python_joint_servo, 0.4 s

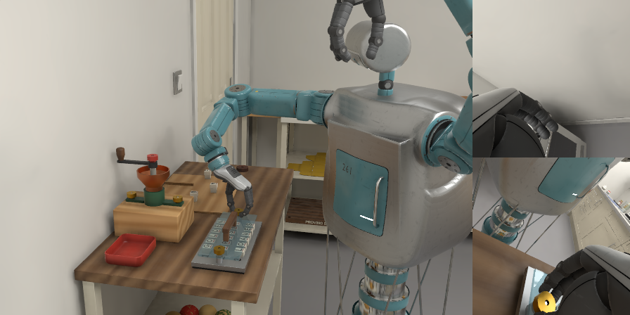R joints 99 62 -106 109 123 -66 -83, 380 -228 906, 0 0 -100, -46 89 0, 20, tips 14 28 124, 24 64 126, 6 63 125. L joints 146 41 -73 70 -90 115 -150, 452 301 1406, 0 0 -100, -100 0 0, 45, tips 15 -17 124, 21 -77 125, 4 -77 125. Torso joints 282. Base. Camera 985 899 1471, -45 -84 -30, -89 47 1
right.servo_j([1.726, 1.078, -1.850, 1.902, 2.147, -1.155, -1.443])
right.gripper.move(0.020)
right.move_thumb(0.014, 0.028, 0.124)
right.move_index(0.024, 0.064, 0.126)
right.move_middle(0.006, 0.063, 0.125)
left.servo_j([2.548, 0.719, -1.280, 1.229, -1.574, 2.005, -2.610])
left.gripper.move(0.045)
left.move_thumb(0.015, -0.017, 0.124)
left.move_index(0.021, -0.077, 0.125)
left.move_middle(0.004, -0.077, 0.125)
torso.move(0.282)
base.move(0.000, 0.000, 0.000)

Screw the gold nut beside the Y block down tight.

right.servo_j([1.787, 1.326, -1.953, 2.210, 1.703, -0.715, -0.515])
right.gripper.move(0.003)
right.move_thumb(0.018, 0.058, 0.112)
right.move_index(0.021, 0.047, 0.120)
right.move_middle(0.005, 0.049, 0.118)
left.servo_j([2.548, 0.718, -1.280, 1.229, -1.574, 2.005, -2.610])
left.move_index(0.021, -0.076, 0.125)
